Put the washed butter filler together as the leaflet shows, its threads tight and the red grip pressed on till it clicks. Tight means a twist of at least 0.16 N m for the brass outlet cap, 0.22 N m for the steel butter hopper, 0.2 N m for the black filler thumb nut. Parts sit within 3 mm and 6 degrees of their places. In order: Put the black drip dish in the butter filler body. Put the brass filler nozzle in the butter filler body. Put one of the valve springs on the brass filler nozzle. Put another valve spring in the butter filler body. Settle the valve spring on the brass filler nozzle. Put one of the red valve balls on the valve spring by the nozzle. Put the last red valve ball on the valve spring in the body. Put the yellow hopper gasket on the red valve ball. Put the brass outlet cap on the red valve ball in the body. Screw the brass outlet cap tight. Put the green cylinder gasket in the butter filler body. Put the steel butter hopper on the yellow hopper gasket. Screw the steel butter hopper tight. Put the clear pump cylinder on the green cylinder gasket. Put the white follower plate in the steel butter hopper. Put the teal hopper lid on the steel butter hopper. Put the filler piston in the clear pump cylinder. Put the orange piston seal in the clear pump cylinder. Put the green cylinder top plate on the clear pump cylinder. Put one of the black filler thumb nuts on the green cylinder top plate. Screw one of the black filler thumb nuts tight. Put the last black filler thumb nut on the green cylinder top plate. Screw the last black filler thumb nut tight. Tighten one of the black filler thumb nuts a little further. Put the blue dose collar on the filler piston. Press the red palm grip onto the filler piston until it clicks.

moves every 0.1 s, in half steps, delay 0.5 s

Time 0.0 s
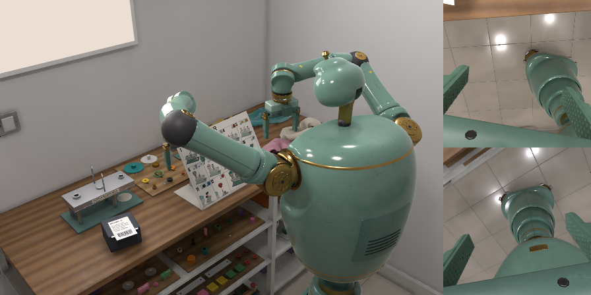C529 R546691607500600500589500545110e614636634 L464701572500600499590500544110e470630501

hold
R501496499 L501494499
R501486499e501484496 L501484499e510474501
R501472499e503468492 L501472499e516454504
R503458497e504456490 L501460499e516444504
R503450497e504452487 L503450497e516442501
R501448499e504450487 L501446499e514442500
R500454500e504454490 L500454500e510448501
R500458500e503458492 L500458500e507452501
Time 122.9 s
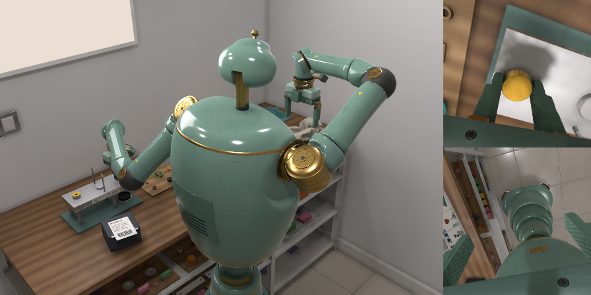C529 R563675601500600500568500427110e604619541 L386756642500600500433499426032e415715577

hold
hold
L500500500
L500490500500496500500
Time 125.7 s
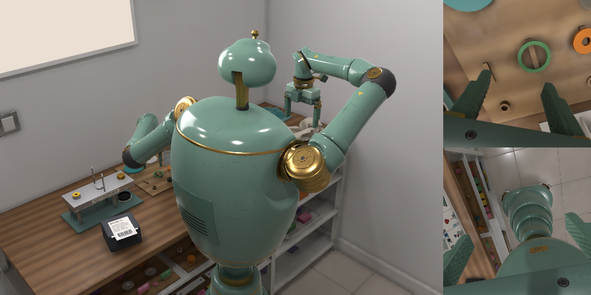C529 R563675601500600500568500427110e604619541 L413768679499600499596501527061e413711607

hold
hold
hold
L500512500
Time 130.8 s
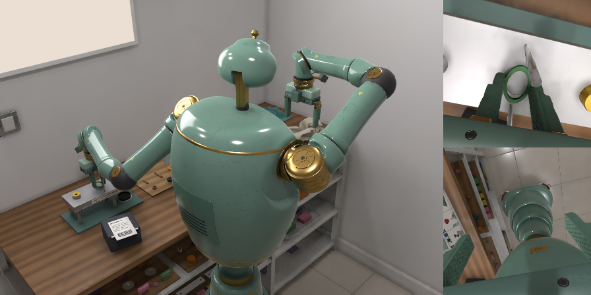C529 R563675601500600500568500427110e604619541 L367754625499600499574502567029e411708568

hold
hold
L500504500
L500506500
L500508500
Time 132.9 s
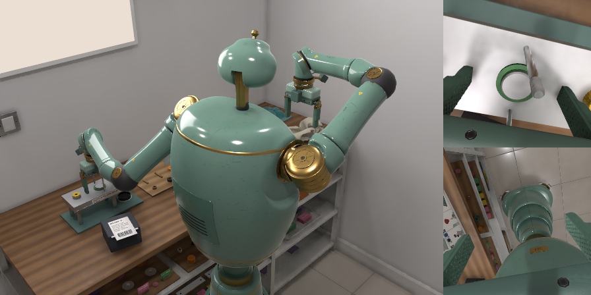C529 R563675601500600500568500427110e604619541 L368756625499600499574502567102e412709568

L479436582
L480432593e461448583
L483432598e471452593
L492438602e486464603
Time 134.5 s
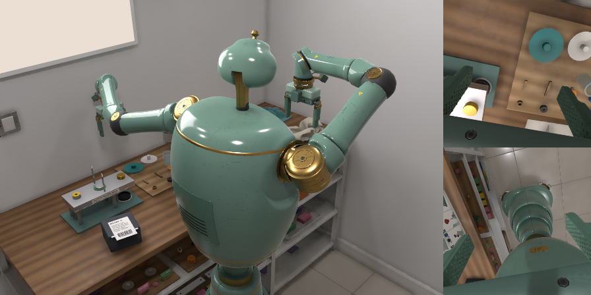C529 R563675601500600500568500427110e604619541 L376724689498600499574502568102e404681625

hold
hold
hold
hold
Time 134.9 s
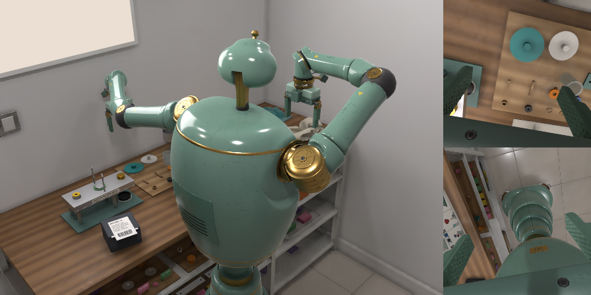C529 R563675601500600500568500427110e604619541 L381724696498600499574502567102e406680629

B502500500
B506500500
B510500500
B514500500
B518500500
B522500500
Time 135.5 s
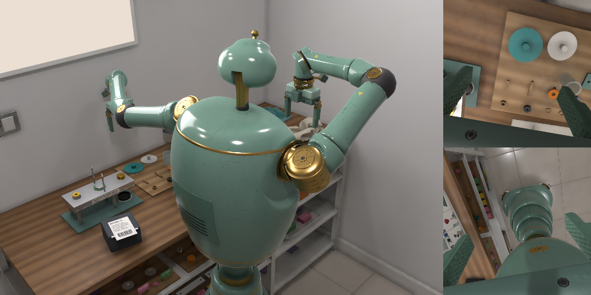C529 R563675601500600500568500427110e604619541 L381724696498600499574502567102e406680629

B525500500
B528500501
B530500501
B532500500
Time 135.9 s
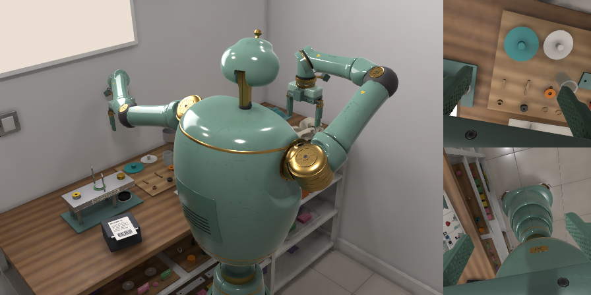C529 R565675603500600500568500427110e607619544 L384724699499600499574502567102e409680632

B533500500
B534500500
B535500500
B535500500
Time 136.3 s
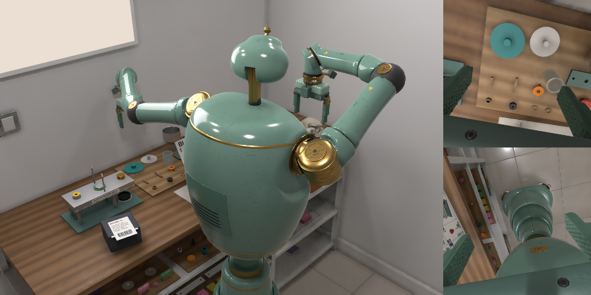C529 R574675612500600500568500427110e617619553 L393724707498600499574502568102e419680641

B534501500
B533501500
B531500501
B529500501
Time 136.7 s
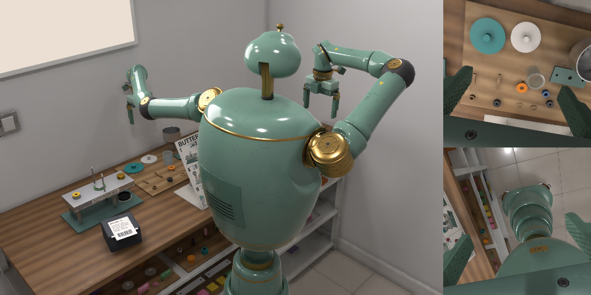C529 R583675620500600500568500427110e625619560 L402724715498600499574502568102e427680648

B526500500
B523500500
B519500500
B515500500
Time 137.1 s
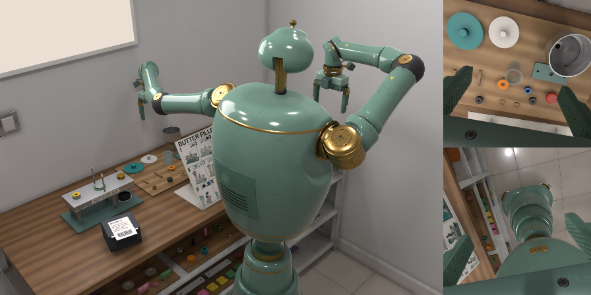C529 R595675631500600500568500427110e638619573 L413725726498600499574502568102e439680660

B511500500
L499498498 B507500500
hold
hold
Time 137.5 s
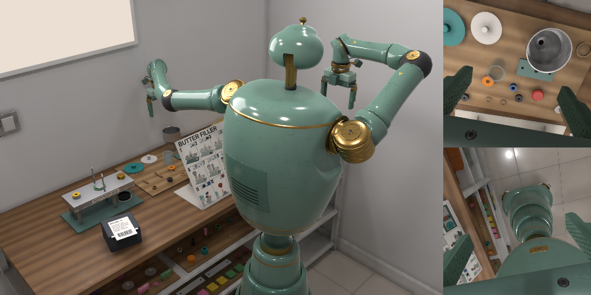C529 R603675639500600500569500427110e645619579 L421724733498600499574502568102e447680667

hold
R499504498 L499504498
R503518501e504518503 L500516500e503520501
R503536501e507536505 L503534501e504538503
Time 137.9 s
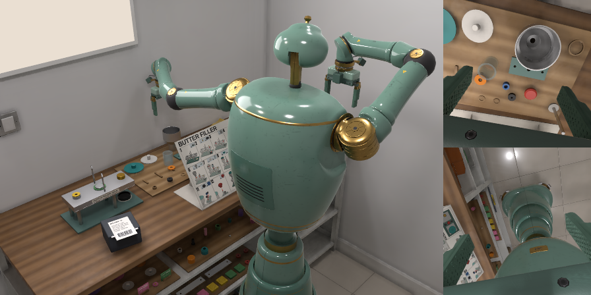C529 R606675641500600500569500427110e647619582 L424724736498600499574502568102e449680669

R501548502e508548507 L503548501e505548502
R500552500e508548507 L500550500e505548502
R499548498e508546507 L499548498e505546502
R499538498e507540505 L499540498e504542503
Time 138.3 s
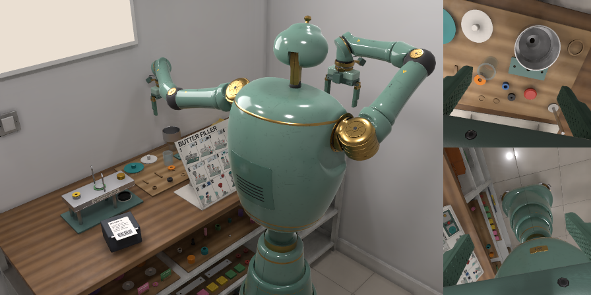C529 R606676641500600500569500427110e648621582 L424725736498600499574502568102e449681669

R499524498e504532503 L500526500e504536503
Re502518499
hold
L499498498
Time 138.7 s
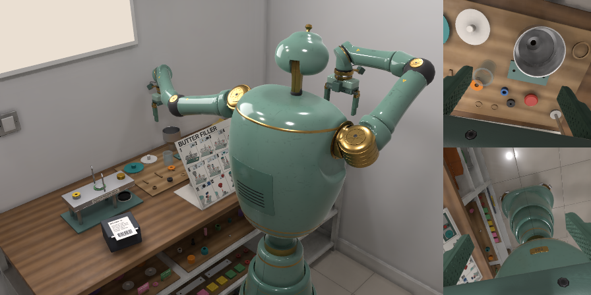C529 R606685642500600500568500427110e649628583 L424734736498600499574502568102e450689670

hold
hold
L506512511500506500500
L509526520500514500500
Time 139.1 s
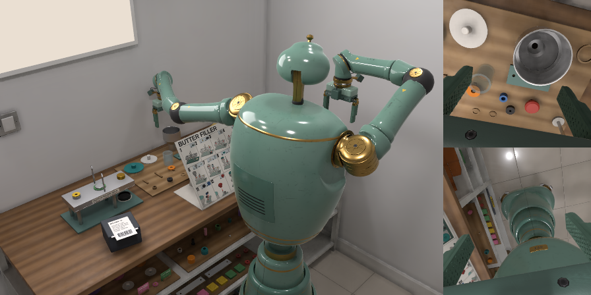C529 R606691641500600500569500427110e650635584 L424740736498600499574502568102e451696670

L513538532500522500500
L513542536500524500500
L511536533500518500500
L508524523
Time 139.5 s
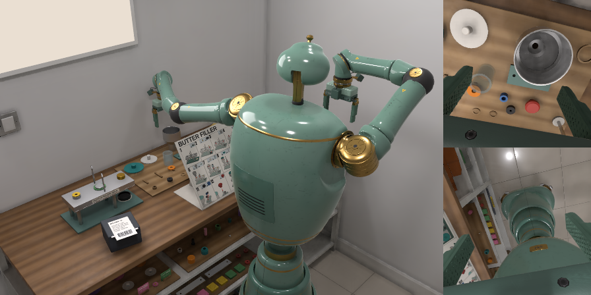C529 R606691641500600500569500427110e650635584 L424740736498600499574502567102e451696671

L504512512
hold
hold
hold
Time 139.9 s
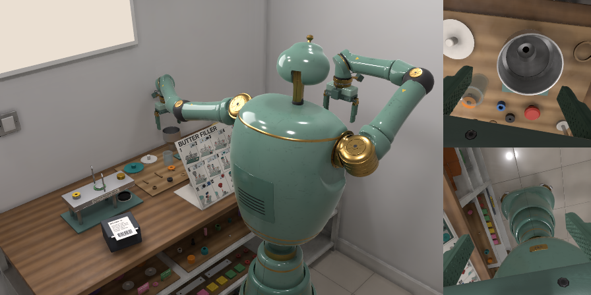C529 R606691641500600500569500427110e650635584 L426749743499600498583502555102e456695678

L498516501
L498532501501502502500
L500540500
L500538500
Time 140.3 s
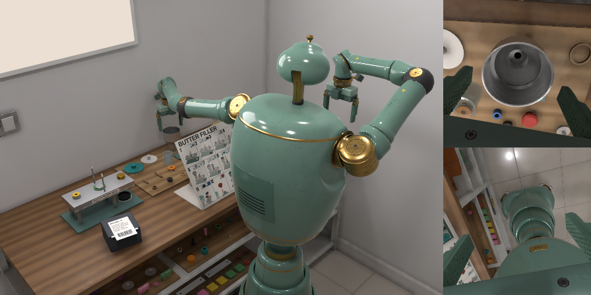C529 R606691641500600500569500427110e650635584 L427751745499600499584502554102e458695680

L500528500
L500518500
hold
L500502500
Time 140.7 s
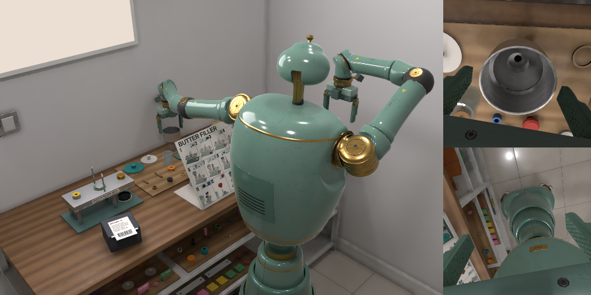C529 R606691641500600500569500427110e650635584 L427757746498600499585502553102e458696681

hold
hold
L499498498500500500481
hold
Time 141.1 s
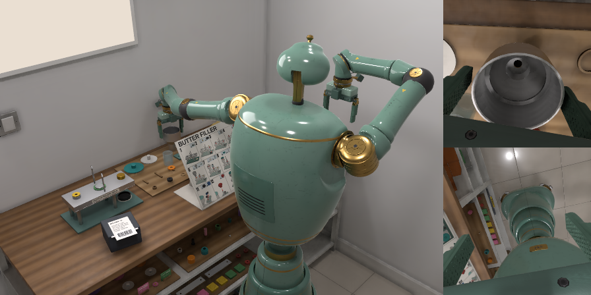C529 R606691641500600500569500427110e650635584 L427761746498600499585502553102e460697682

L502500499
hold
L501498497
L498488492
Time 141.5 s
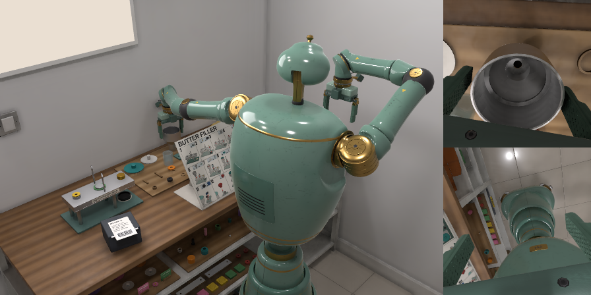C529 R606691641500600500569500427110e650635584 L427761746498600499585502553102e460697682

L493476483499500498500
L489470467
L485472456
L483480457
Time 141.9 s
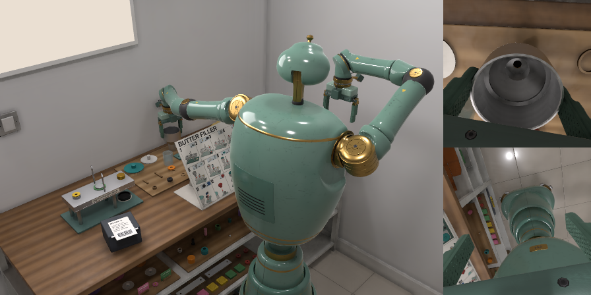C529 R606691641500600500569500427110e650635584 L427761746498600499585503553089e460697682

L487486468
L494494485
hold
L500498500500498500500
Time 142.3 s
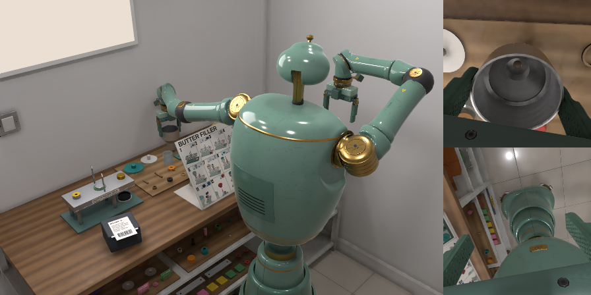C529 R606691641500600500568500427110e650635584 L425756740498600499585502553089e454699674

hold
hold
R499498498
R499490498e499492498 L501490497e496490497
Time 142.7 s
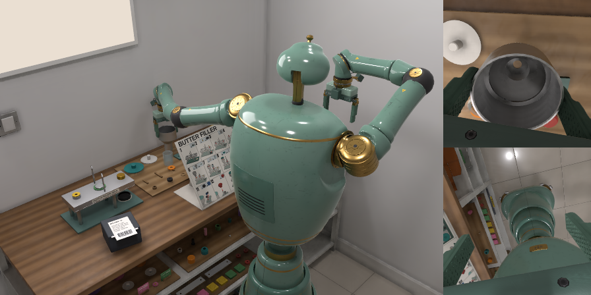C529 R606691641500600500568500427110e650635584 L423755735498600499585502553089e452700669

R499476498e495478496 L501476497e496478497
R500462496e492462493 L499460498e497466499
R500450496e491454491 L499448498e497462499
R499446498e489454492 L500446500e497460499
R500456500e493460495 L502456499e497464499
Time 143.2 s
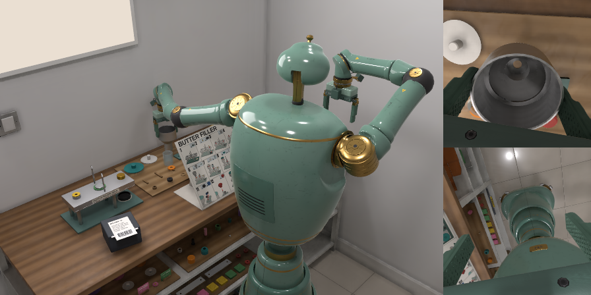C529 R606691641500600500569500427110e650635584 L423755736498600499584502554089e452700670

R500464500e494462497 L502460499e499464498
R502462499e495460496 L500460500e500462500
R501460497e495460496 L499458498e500460500
R502456499e495458496 L499454498e497460499
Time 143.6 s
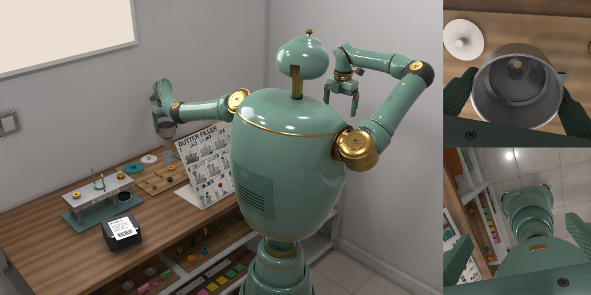C529 R605682641500600500568500427110e648625582 L423746735498600499584502554089e451692669

R500460500e494460497 L502456499e499462498
R500462500e495460498 L502458499e500464500
R502464499e496460497 L500460500e501462502
R502470499e499464498 L500468500e503464501
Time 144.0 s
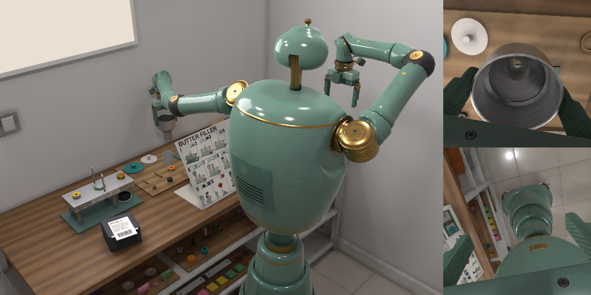C529 R605673641500600500569500427110e647617581 L423737736499600499584502554089e451684669

R502484499e500478500 L500480500e503478501
Le503494501
hold
hold
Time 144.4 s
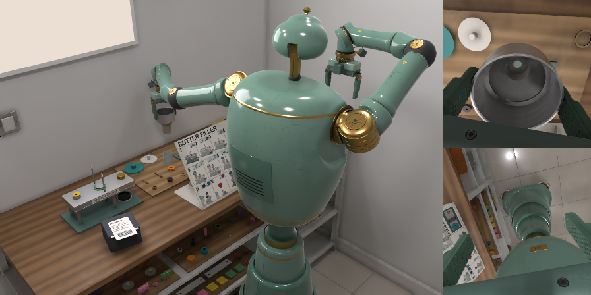C529 R605666641500600500569500427110e646610581 L423730735498600499584502554089e451678669

hold
L501496497
B496500500
B486500500
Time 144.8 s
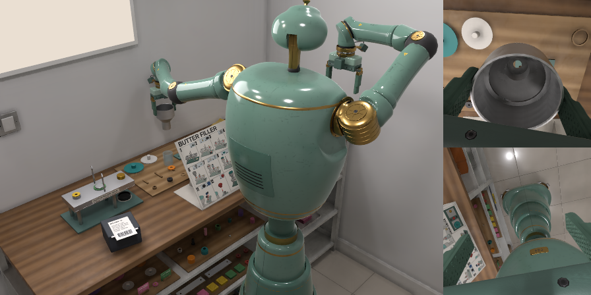C529 R606662641500600500568500427110e645606580 L423726735499600499584502554089e451674669

B472501500
B459501500
B449501500
B442502500
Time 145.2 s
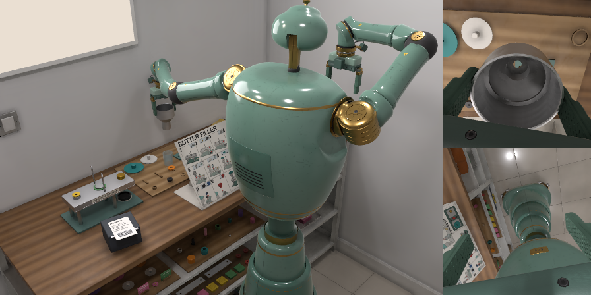C529 R606662641500600500569500427110e645605580 L423726735498600499584502554089e451674669

B438502500
B438502500
B443502500
B451501500
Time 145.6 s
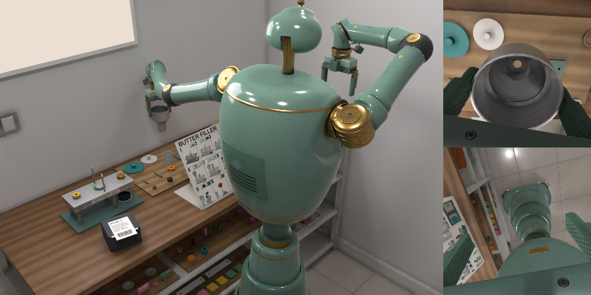C529 R596662633500600500568500427110e633605569 L413726727498600498584502554089e439674658

B461501500
B474501499
hold
hold
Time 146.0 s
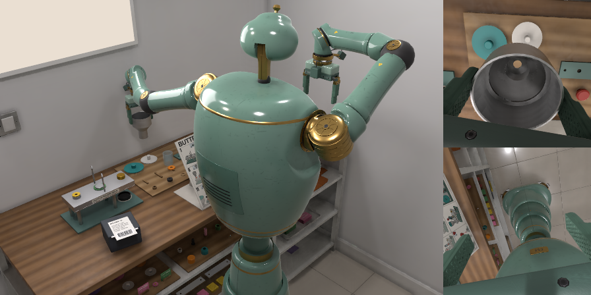C529 R576662615500600500569500427110e614605553 L394726709499600499584502554089e419674641

hold
hold
hold
hold
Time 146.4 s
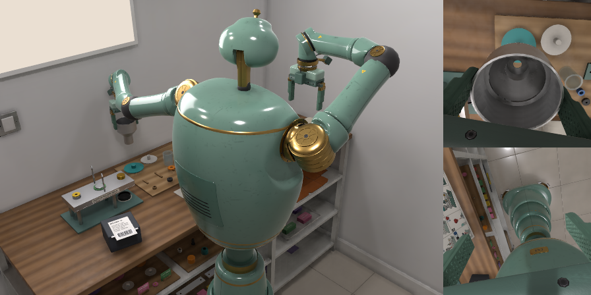C529 R565662606501600500568500427110e606605545 L383725700499600499584502554089e411674634

hold
hold
hold
hold
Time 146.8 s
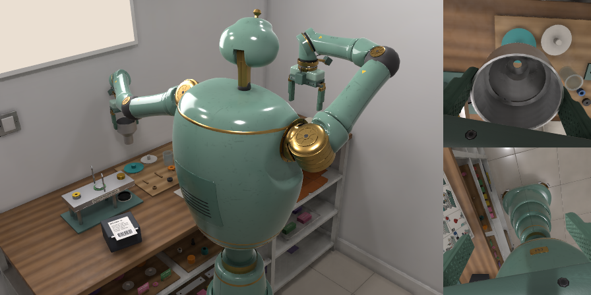C529 R566662606500600500568500427110e605605545 L384726700498600499584502554089e411674634

hold
hold
L499498498500498500500
L490494485500488500500
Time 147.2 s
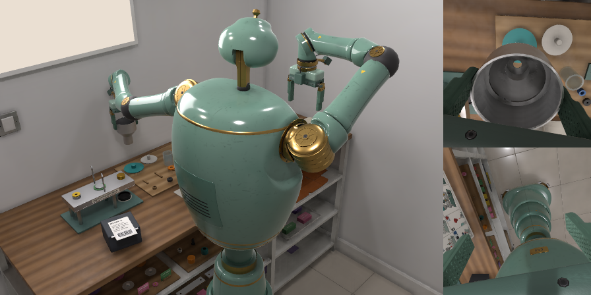C529 R566662606500600500568500427110e605605545 L383726700498600499584502554089e411674634

L474492469500476500500
L459490449500462500500
L448486437500450500500
L435484422500438500500
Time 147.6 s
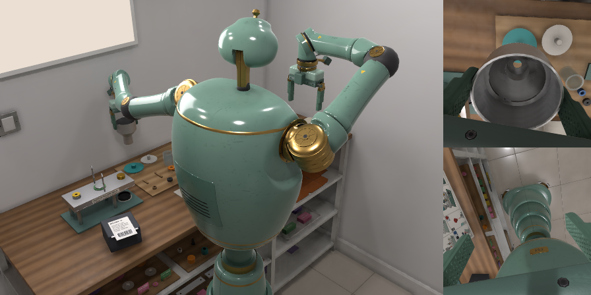C529 R565662606500600500568500427110e605605545 L383726700498600499584502554089e411674634

L426482410500428500500
L424484402498424501500
L429486398498424501500
L437492393500424500500e487518434
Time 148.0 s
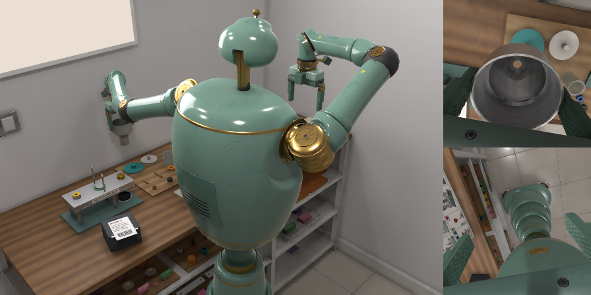C529 R565662606500600500568500427110e605605545 L377724693499600499571502571089e407675627

L446496388500424500500e494524430
L458502384498422501500e496520420
L468506381498422501500
L479514377498422501500
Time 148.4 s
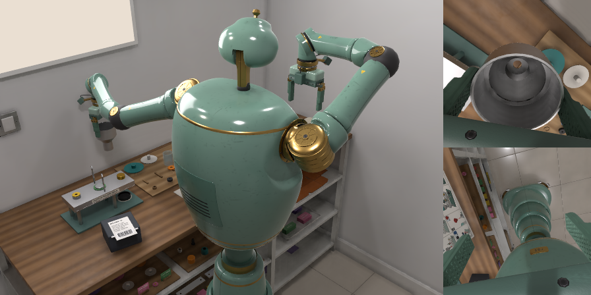C529 R565662606500600500568500427110e605605545 L362720674499600499525502597089e402675613

L488516377500424500500
L493520379500426500500e519518408
L497520386499428498500e524518419
L500522402499438498500
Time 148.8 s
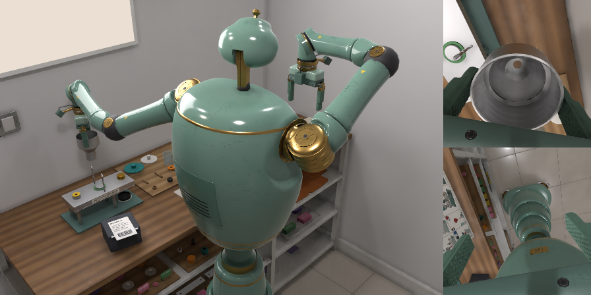C529 R565662606500600500568500427110e605606545 L351720650498600499469501595089e400680596

L500522420500452500500
L501522447500472500500
L500520470
L498512488
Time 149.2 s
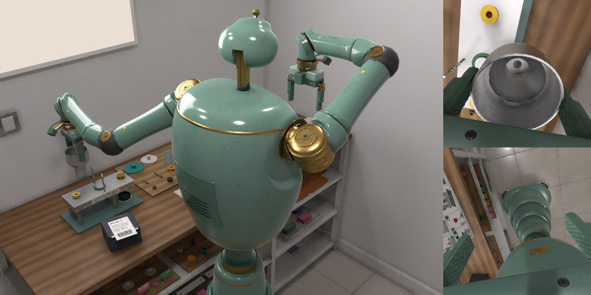C529 R565662606500600500568500427110e605605545 L349724624498600499423500564089e404683576

hold
hold
hold
L502500499
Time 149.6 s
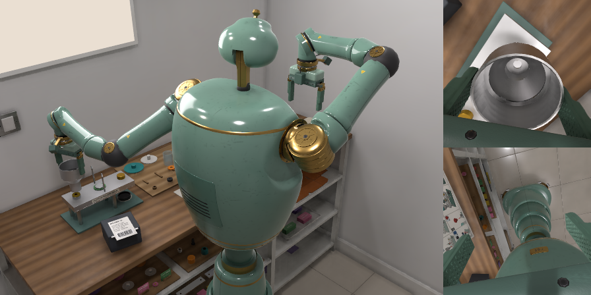C529 R565662606500600500568500427110e605605545 L349729609499600499408499538089e408686568

L502504499
L502508499
L500508500
L500508500
L500510500
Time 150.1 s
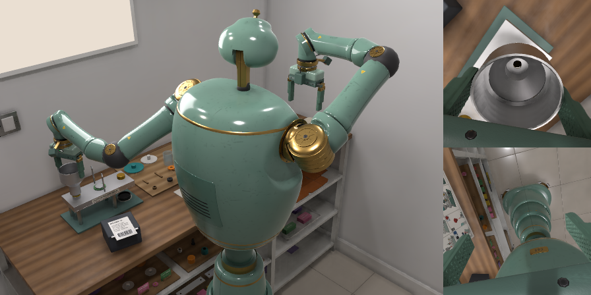C529 R565662606500600500568500427110e605605545 L349730608499600498408500538089e408686568

L502508499
L500504500
L500502500501500502500
hold
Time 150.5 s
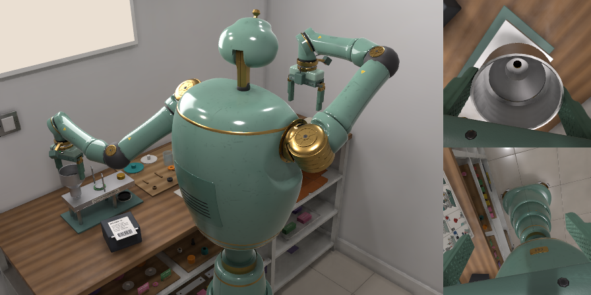C529 R565662606500600500568500427110e605605545 L349732608499600498408500538089e408687568

hold
L501500502502548499500e505508504
L501500502502598499500
L501500502502618499500e504508507
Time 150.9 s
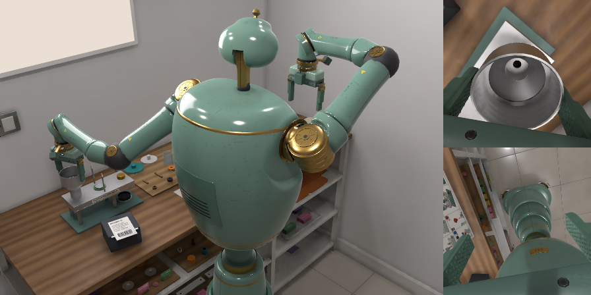C529 R566662606500600500568500427110e605605545 L349733608499600498408500538089e409688568

L501500502502618499500
L501500502502618499500e503508505
L501500502500618500500
L503500501500618500500
L503500501500618500500e501506506
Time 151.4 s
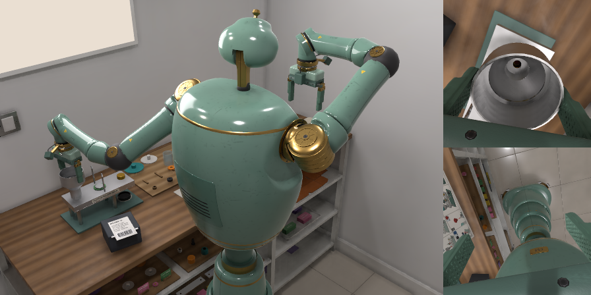C529 R565662606500600500568500427110e605605545 L349733608499600499434500575089e409689569

L503500501499618498500
L503500501499618498500e502506508
L502500499499618498500
L502500499499618498500
